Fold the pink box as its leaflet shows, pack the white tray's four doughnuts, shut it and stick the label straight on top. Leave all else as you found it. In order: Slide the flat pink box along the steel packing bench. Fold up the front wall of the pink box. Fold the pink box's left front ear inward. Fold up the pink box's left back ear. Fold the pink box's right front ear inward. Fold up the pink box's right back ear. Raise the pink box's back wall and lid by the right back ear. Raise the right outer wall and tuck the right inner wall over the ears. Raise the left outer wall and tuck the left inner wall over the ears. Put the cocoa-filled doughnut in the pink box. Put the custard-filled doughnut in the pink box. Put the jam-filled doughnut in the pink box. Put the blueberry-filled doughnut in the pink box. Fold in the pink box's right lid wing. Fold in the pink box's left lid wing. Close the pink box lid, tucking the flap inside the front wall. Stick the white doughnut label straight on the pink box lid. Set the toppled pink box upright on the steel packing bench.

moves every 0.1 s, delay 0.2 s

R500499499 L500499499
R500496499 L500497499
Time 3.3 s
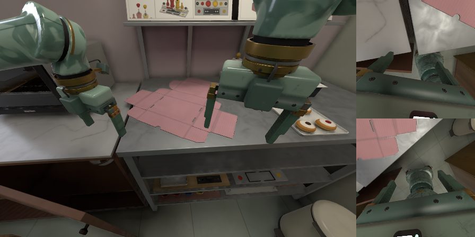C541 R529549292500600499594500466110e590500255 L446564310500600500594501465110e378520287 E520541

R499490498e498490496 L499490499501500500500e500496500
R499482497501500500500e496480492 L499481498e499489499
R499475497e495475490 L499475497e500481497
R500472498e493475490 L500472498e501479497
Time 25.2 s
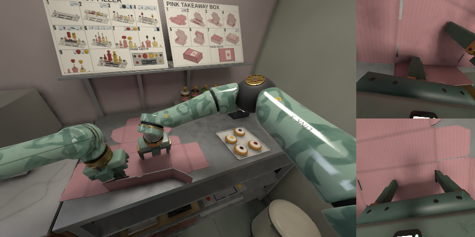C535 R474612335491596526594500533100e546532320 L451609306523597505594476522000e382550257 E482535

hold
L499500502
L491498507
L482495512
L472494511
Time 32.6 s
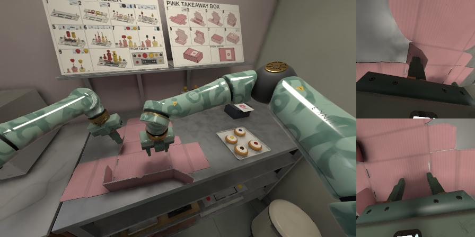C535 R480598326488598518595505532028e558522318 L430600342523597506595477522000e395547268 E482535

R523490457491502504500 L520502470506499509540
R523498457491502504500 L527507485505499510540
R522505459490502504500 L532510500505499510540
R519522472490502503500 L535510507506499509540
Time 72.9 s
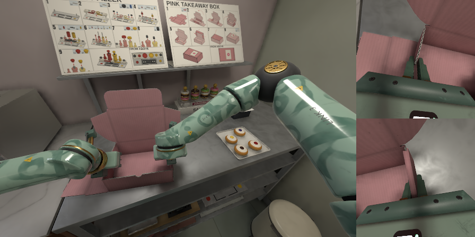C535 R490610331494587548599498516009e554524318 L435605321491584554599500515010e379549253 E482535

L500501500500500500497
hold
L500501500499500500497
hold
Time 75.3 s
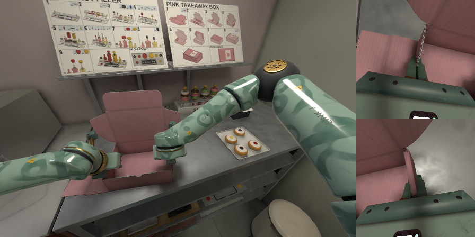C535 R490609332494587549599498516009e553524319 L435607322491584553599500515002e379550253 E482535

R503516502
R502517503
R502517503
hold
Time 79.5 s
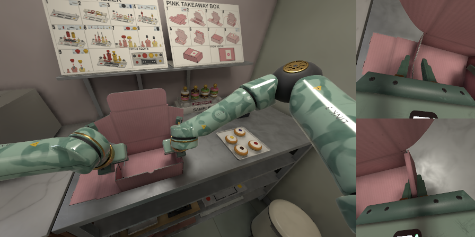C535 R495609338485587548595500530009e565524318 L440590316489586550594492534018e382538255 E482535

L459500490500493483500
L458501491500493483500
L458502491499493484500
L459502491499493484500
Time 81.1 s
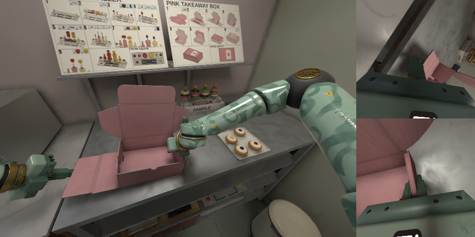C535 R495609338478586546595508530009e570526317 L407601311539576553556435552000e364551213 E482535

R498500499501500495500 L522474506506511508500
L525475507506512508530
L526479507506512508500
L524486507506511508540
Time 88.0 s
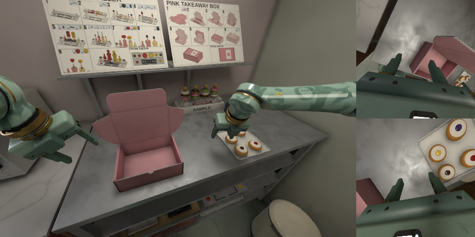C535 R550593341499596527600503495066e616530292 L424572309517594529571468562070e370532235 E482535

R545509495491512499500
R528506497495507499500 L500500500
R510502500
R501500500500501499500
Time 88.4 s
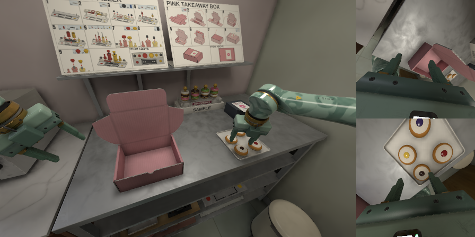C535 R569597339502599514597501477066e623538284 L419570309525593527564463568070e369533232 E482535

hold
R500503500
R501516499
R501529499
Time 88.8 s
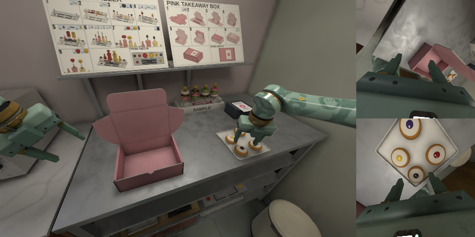C535 R570598339503599513597500476066e623538284 L419570309524593527564463567070e369533232 E482535

R501529499
R501520500500500500497
R500512500
R500506499500500500497
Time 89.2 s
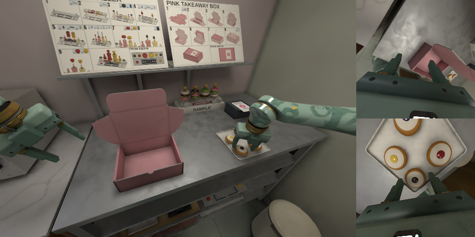C535 R571609338504599513597500476063e622540285 L419570309524593527564464567070e369533232 E482535

R500502499
hold
hold
R500499500501500500497
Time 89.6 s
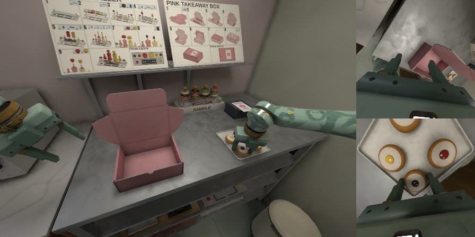C535 R571611338504599513597500476060e622540285 L419570309524593527564464567070e369533232 E482535

hold
R500499500500500500497
hold
R500500499
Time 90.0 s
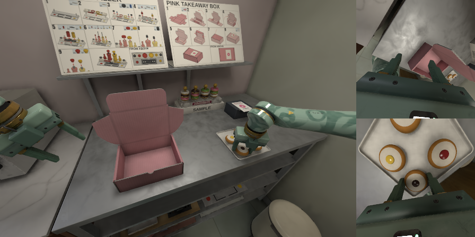C535 R571611338504599513597500476055e622540285 L419570309524593527564464567070e369533232 E482535

R500500499500500500497
hold
hold
hold
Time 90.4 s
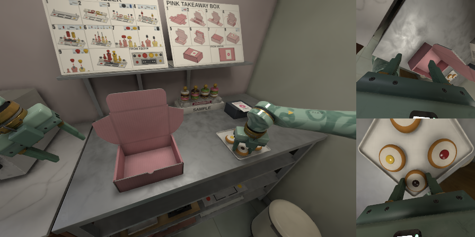C535 R571611338504599513597500476052e622540285 L419570309524593527564464567070e369533232 E482535

R500500500500500500497
R500500500500500500496
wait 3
R499477499
R495457499500499500497
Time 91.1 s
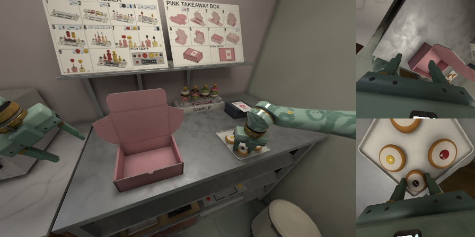C535 R571611338504599513597500476049e622540285 L419570309524593527564464567070e369533232 E482535

R479457500500497500496
R463469503501495500500
R453480504501493500500
R450487504501493500500
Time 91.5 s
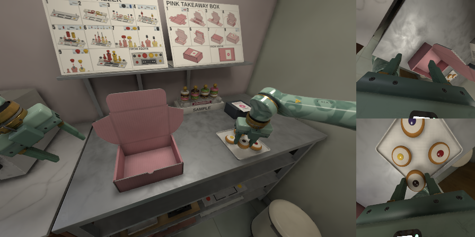C535 R564596339503599514598500479046e619535289 L419569309524593527564464567070e369533233 E482535

R449489504501493500500
R448489504501493500500
R447490502501492500500
R447491500501492501500
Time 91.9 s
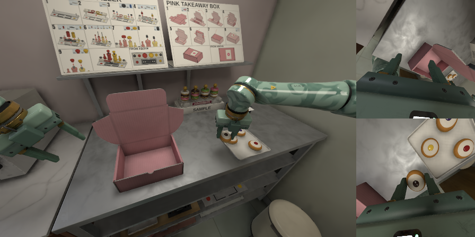C535 R543591341502599516599499490046e604527303 L419570309524593527564464567070e369533232 E482535

R449494496501493501500
R448496493501493501500
R448498491501493500500
R448498490501492500500
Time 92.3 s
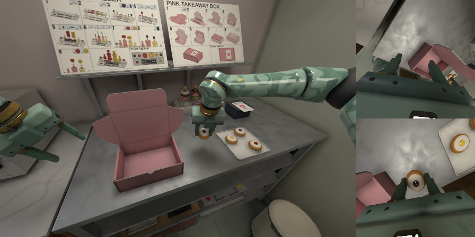C535 R519587341500599517600500501046e586523312 L419570309524593527564464567070e369533232 E482535

R449499489501492501500
R449499489502493501500
R448499489502493501500
R448498489501492501500
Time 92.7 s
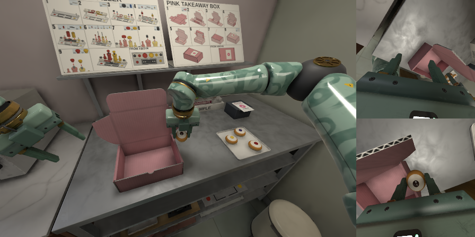C535 R493587336498598519599499513046e565522317 L419570309524593527564464567070e369533232 E482535

R449498489501492500500
R449500489501493500500
R450505489501495501500
R455509490501496501500
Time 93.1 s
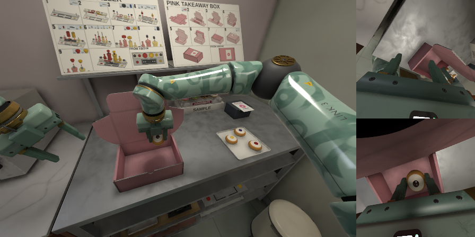C535 R473587332497598519597499523046e544522316 L419570309524593527564464567070e369533232 E482535

R473507494
hold
hold
hold
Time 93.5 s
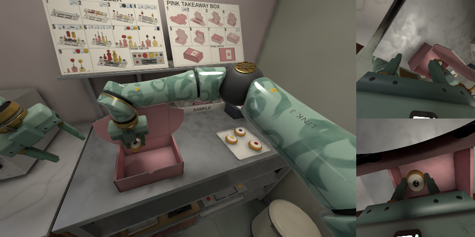C535 R458590328495598520596499528046e532524314 L419570309524593527564464567070e370533232 E482535

hold
hold
R501499499
R501498498
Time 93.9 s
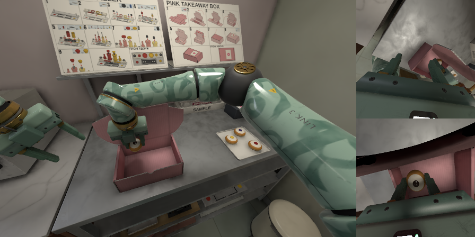C535 R458590328495598520596499528046e532525314 L419570309524593527564464567070e369533232 E482535

hold
hold
hold
R500516500
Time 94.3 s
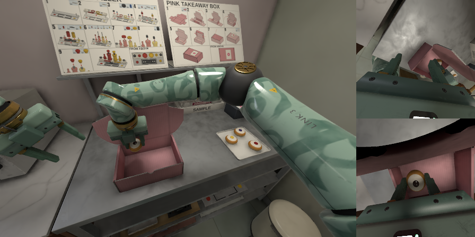C535 R458590328495598520596499528046e533524314 L419570309524593527564464567070e369533232 E482535

R500533500
R500540500
R500538500
R500529500
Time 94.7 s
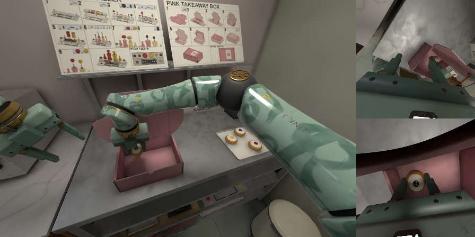C535 R458601328495598520596499528046e531531315 L419570309524593527564464567070e369533232 E482535

R500518500
R500509499
hold
hold
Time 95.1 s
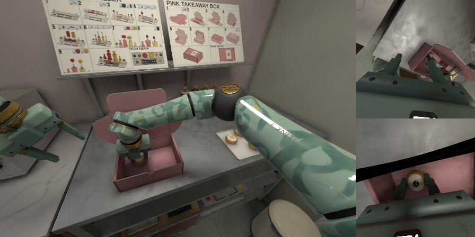C535 R458611328495598520596499528046e530537316 L419570309524593527564464567070e369533232 E482535

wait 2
R501500499500500500520
hold
R500499500
R500499500
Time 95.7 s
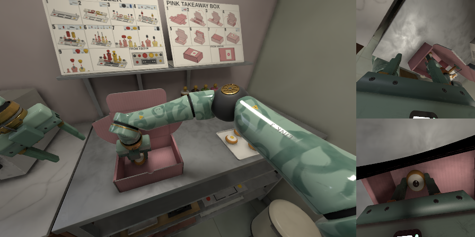C535 R458611328495598520596499528065e531537316 L419570309524593527564464567070e369533232 E482535

R501488498
R502467494
R504453492
R507450492e510471497
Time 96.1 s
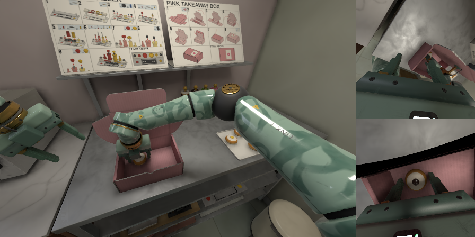C535 R458604327495598520596500528066e532532316 L419570309524593527564464567070e369533232 E482535

R517459497e520477500
R533474504e533484504
R544487510
R548496512500501500500
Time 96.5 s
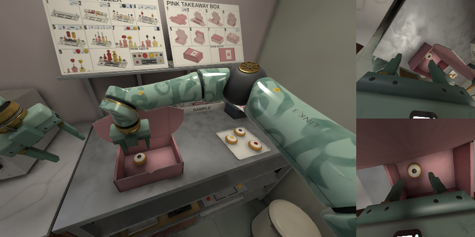C535 R464588326494598520596500528066e541522316 L419570309524593527564463567070e369533232 E482535

R549500513499503499500
R550501513499505499500
R550502513499505499500
R551501513499506499500
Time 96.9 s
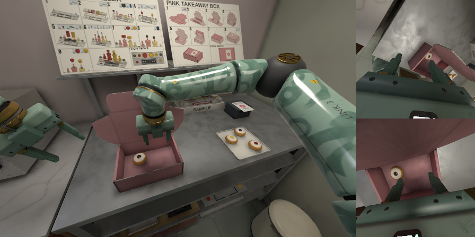C535 R485586331495598520597500525066e561520317 L419569309524593527564463567070e369533232 E482535

R551501513498506500500
R549501513498505500500
R548501513499506499500
R549501513499506499500
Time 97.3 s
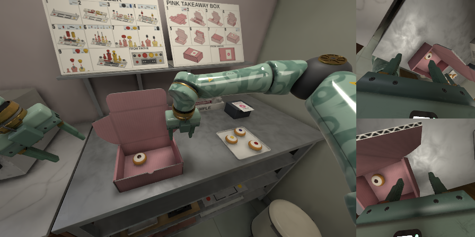C535 R507587337496598518599501517066e581522313 L419569309524593527564463567070e369533232 E482535

R549503513499505499500
R548506514499505499500
R548508516499506500500
R547510516499506500500
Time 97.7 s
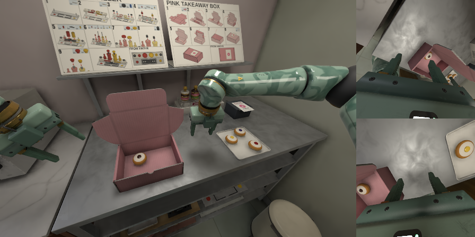C535 R528588343498599517600500509066e598525306 L419569309524593527564463567070e369533232 E482535

R547511515499506499500
R547511516499506499500
R546511516499505499500
R546511516500505499500
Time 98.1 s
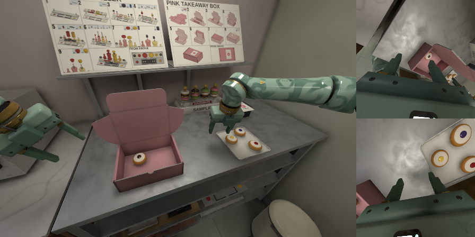C535 R549592349500599515600500500066e609530299 L419569309524593527564463567070e369533232 E482535

R536509512500504500500
R518504505500502500500
R504500500500501499500
hold
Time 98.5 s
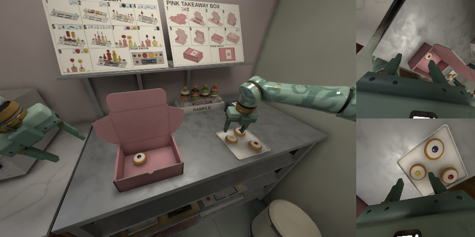C535 R566597355501599514600500494066e614534295 L419569309524593527564464567070e369533232 E482535

hold
R500499500
R500502500
R500516500
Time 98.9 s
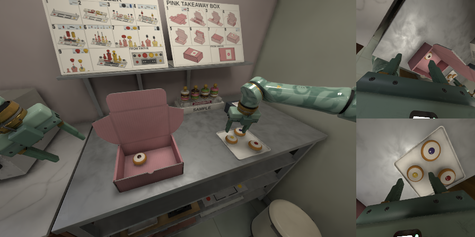C535 R566597355502599514600499493066e614534295 L419569309524593527564464567070e369533232 E482535

R500531499
R500530499
R500521500500500500497
R500512500500500500496
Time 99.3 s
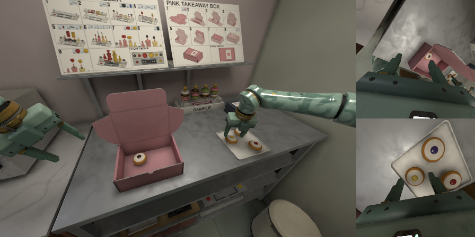C535 R566607355502599513600499493066e613537296 L419569309524593527564464567070e369533232 E482535

R500506499
hold
hold
R500500499500500500497
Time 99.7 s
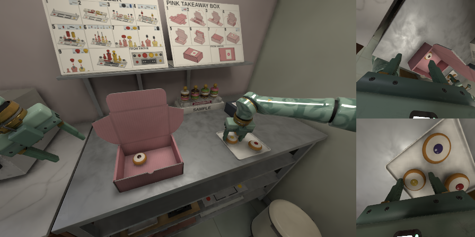C535 R566611355502599513600499493061e613538296 L419569309524593527564464567070e369533232 E482535

hold
R500499500500500500497
hold
R500499500501500500497
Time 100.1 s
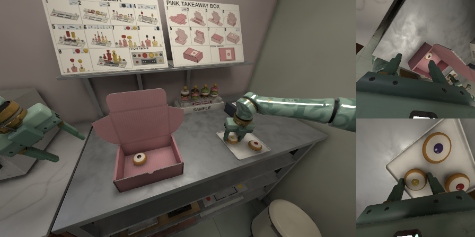C535 R566611355502599513600499493056e613538296 L419569309524593527564464567070e369533232 E482535

hold
hold
R501500499500500501497
hold
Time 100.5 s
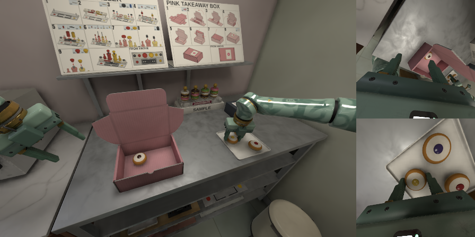C535 R566611355502599514600499493052e613538296 L419569309524593527564464567070e369533232 E482535

R500499499
R500499500500500500497
R500495500
R499477499
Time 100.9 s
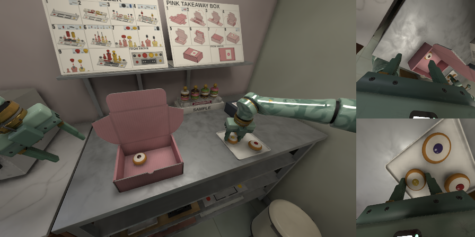C535 R566611355501599514600500493050e614538296 L419569309524593527564464567070e369533232 E482535

R495459497500499500500
R480459492500497499497e496482502
R465469487501495499496e488482509
R456479485501494500500
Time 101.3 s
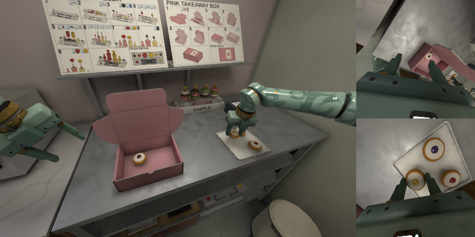C535 R560596353501599515600500496047e613534296 L419569309524593527564464567070e369533232 E482535

R453486483501494500500
R451489482501494500500
R450490483500494500500
R450491485500494501500
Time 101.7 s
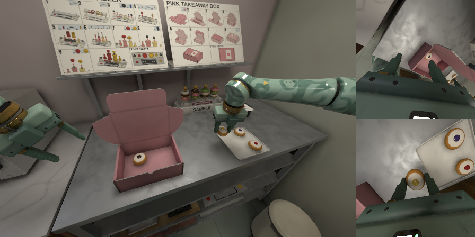C535 R542590347500599517600499504046e604528302 L419570309524593527564464567070e369533232 E482535

R450493486501494501500
R449495487501494501500
R448496489501494501500
R448497491501494501500
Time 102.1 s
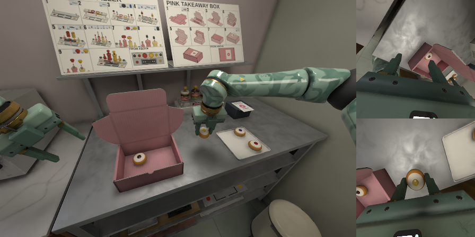C535 R520587341498598517599499513046e589524311 L419570309524593527564464567070e369533232 E482535

R447498491502494500500
R447499491502494500500
R448499491501494501500
R450504491501495501500
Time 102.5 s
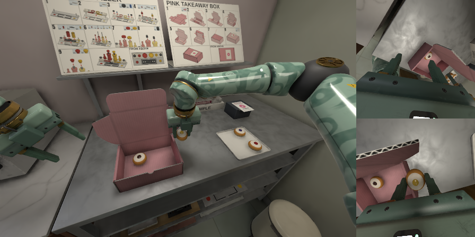C535 R494587337497598519597499523046e569522317 L419570309524593527564464568070e369533232 E482535

R454510490501496501500
R473508494
R492502498
hold
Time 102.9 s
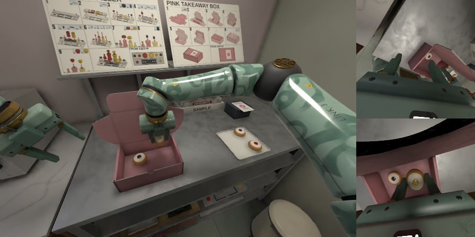C535 R478590334496598520596499528046e553524318 L419570309524593527564464568070e370533232 E482535

hold
R500517501
R500534501
R501541500
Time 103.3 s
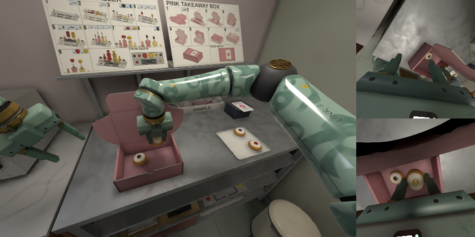C535 R478595334495598520596499528046e552525319 L419570309524593527564463567070e369533233 E482535

R501538500
R500529500
R500518500
R500508499
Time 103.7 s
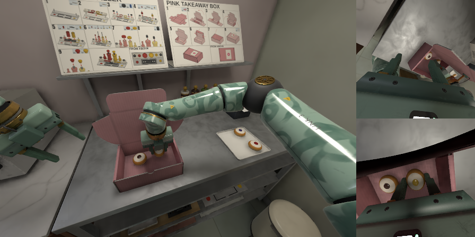C535 R478609334495598520596499528046e551534320 L419570309524593527564464567070e369533232 E482535

R500502499
hold
hold
R501499499500500500520
hold
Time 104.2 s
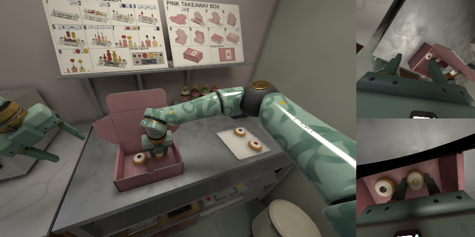C535 R478611334495598520596500528046e550536320 L419570309524593527564464567070e369533232 E482535

hold
hold
hold
R500500500
R501488498
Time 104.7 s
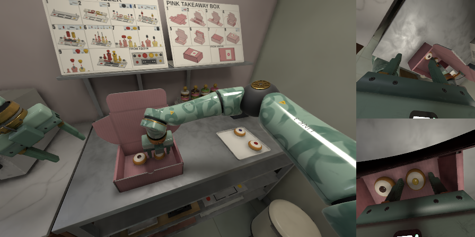C535 R478611334495598520596500528066e550536320 L419570309524593527564464567070e369533232 E482535

R502467494
R504452492
R507449492
R518459497
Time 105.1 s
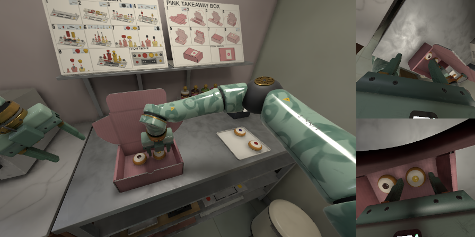C535 R479599332495598520596500528066e553528319 L419570309524593527564463567070e369533232 E482535

R534475504
R545489509500501500500
R549497512500504500500
R550500512499508500500
